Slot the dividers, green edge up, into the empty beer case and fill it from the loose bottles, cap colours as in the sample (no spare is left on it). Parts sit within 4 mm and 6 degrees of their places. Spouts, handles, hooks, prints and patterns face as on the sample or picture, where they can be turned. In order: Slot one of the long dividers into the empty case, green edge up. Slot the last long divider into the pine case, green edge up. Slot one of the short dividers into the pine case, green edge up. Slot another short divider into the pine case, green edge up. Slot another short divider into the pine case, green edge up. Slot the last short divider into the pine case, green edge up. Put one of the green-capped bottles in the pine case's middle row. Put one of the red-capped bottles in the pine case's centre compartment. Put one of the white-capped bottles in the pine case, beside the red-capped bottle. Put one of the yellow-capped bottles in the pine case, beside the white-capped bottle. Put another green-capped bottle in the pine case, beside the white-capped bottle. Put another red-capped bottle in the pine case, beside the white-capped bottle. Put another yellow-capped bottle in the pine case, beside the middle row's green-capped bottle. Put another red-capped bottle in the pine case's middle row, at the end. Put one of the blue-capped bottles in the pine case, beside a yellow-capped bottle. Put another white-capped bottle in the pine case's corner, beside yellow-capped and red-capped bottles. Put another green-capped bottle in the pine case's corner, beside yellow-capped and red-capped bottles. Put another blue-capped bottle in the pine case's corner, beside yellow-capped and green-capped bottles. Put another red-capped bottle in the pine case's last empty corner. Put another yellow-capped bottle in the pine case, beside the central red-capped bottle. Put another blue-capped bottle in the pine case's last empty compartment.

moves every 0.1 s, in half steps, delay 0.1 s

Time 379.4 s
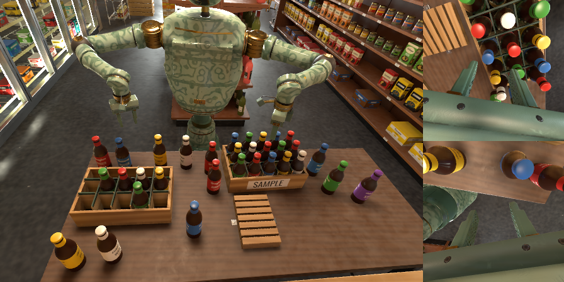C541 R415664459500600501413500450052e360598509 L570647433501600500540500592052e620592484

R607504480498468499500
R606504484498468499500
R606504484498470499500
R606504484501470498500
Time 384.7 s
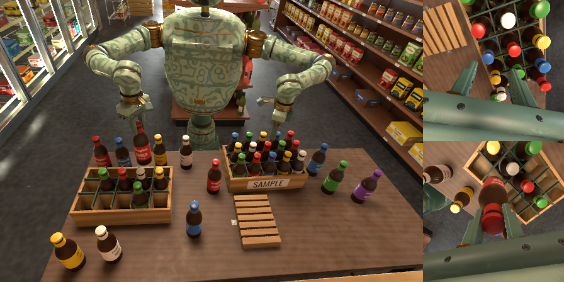C541 R437638415500600499451499413030e390593470 L569647432501600500540500592052e620592484

hold
hold
hold
hold
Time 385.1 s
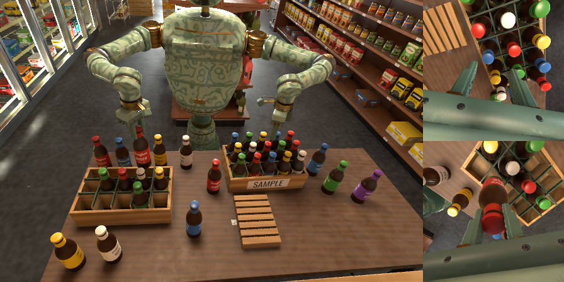C541 R437642415500600499450499413030e390595471 L570647432501600500540500592052e620592484

R502496501
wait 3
R502518504
R502542504
R500564503
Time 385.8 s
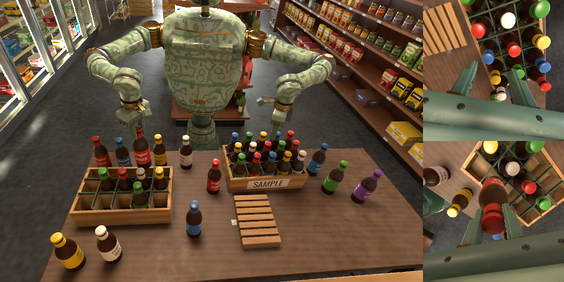C541 R438643415500600499450499413030e390596471 L570647432501600500540500592052e620592484

R499574502502502501500
R499580502
R500582503
R500582503
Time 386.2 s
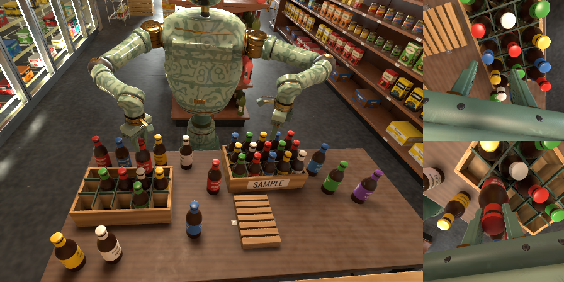C541 R437660415500600499449499414030e391606472 L570647432501600500540500592052e620592484

R500576503
R500558503
R500538503
R502520501
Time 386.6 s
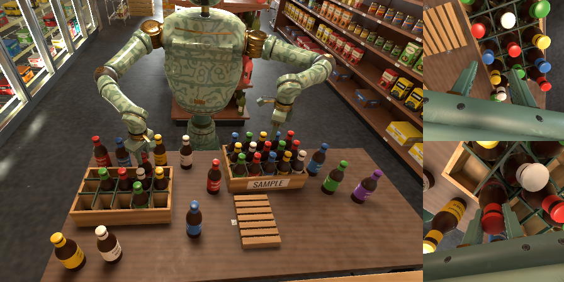C541 R438677415500600499449499414030e393615474 L570647432501600500540500592052e620592484

R502510501500500500522
hold
hold
hold
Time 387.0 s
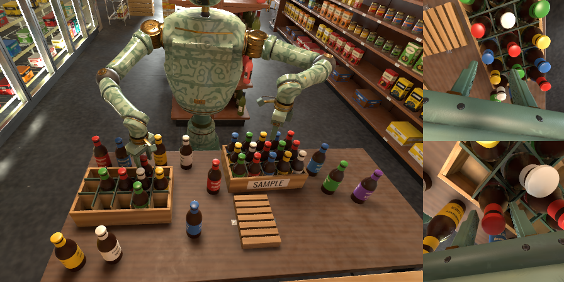C541 R438680415500600499449499414052e394617474 L570647433501600500540500592052e620592484

hold
R499500502
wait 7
R499472502
R499446504
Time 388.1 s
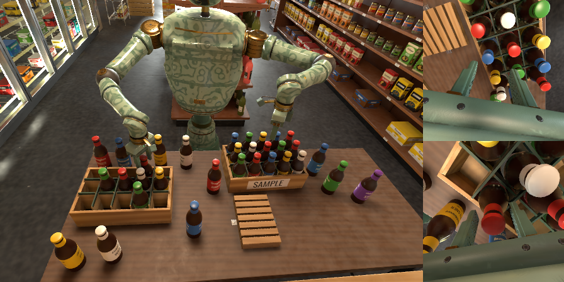C541 R438680415500600499449499414052e394617474 L570647433501600500540500592052e620592484

R505432527
R514434554
R518462580
R523494597
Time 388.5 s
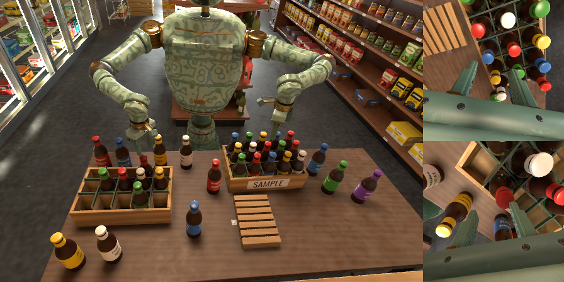C541 R439666423500600499449499414052e389610475 L570647432501600500540500592052e620592484

R525510604
R524512603
R520510587
R515508565
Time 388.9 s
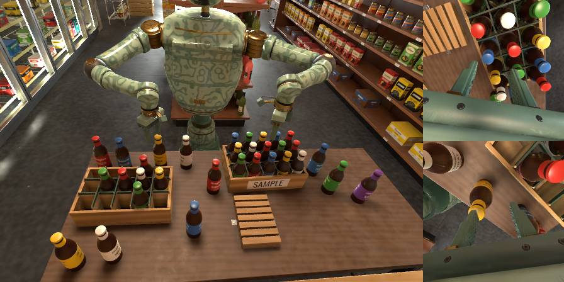C541 R445668447500600498449499414052e380610482 L570647433501600500540500592052e620592484

R509506537
hold
hold
hold
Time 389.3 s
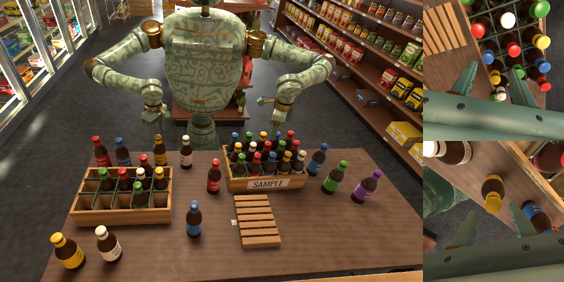C541 R446669451500600499449499414052e380610483 L570647433501600500540500592052e620592484

R502524501
R503548500
R500558500
R500554500
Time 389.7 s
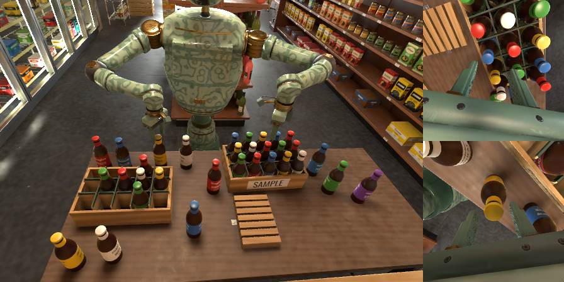C541 R446677451500600500449500414052e381615484 L570647433501600500540500592052e620592484

R499534502
R499512502499500502460
R500502500499500502460
R500502500500500500460
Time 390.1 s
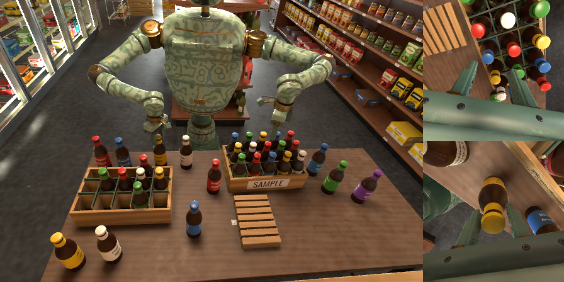C541 R446682451499600499449499414029e381618485 L570647433501600500540500592052e620592484

hold
R500498500
R502476501
R500446500
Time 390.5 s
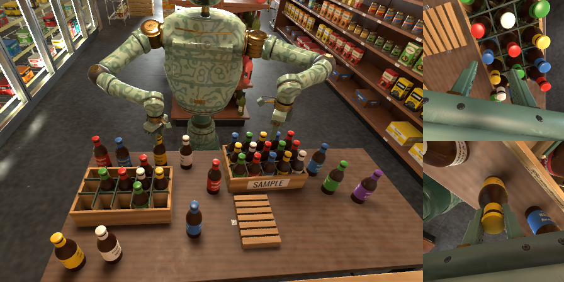C541 R446681451499600500449499414029e382618485 L570647433501600500540500592052e620592484

R500414497498496499500e490458490
R498394496498492499500
R486392486498488499500
R470400474498488499500
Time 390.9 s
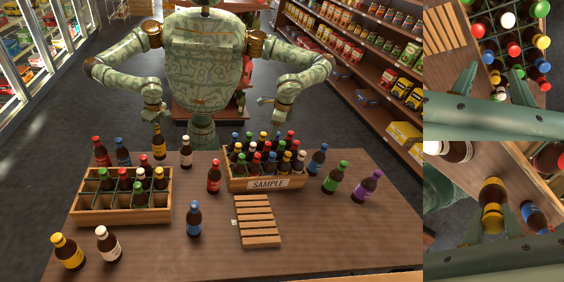C541 R445663450499600500453500412029e380609482 L570647433501600500540500592052e620592484

R454414459497488500500
R441428446497488500500
R433440440497488500500
R429448439498490499500
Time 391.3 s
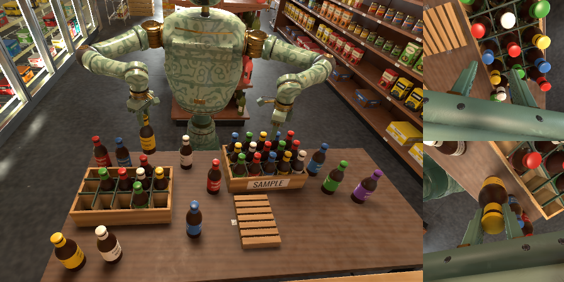C541 R434647441499600500461500408029e376598483 L570647433501600500540500592052e620592484

R427454438498490499500
R425458436497488500500
R427462435499488502500
R427466435499490502500
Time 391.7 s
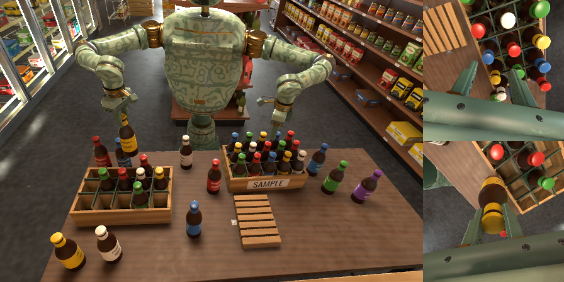C541 R416637425499600500470500404029e375593484 L570647433501600500540500592052e620592484

R428480436499490502500
R433498443499488502500
R457524464499490502500
R483540486499494502500
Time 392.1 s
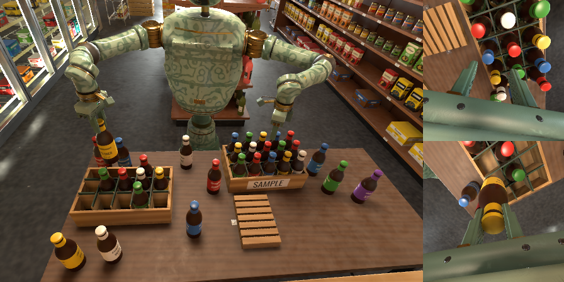C541 R403636413499600500477500403029e377593481 L570647432501600500540500592052e620592484

R497528500
hold
hold
R502496501
R502500501
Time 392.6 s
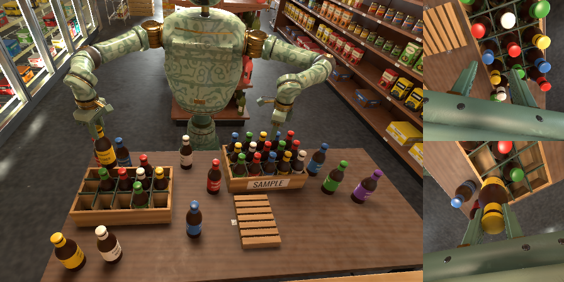C541 R402641412499600500479500402029e378597481 L570647432501600500540500592052e620592484

R502518501
R502540501
R499562502e506542505
R499574502
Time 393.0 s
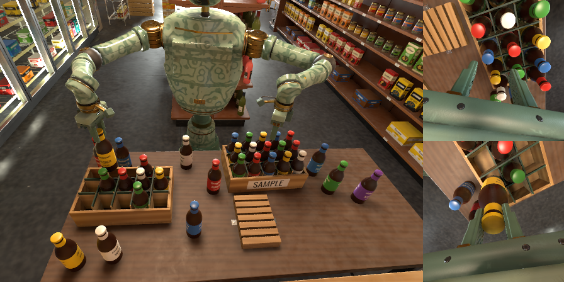C541 R402647412499600499479499402029e378600481 L570647432501600500540500592052e620592484

R500582503
R502582504
R502582504
R500576503
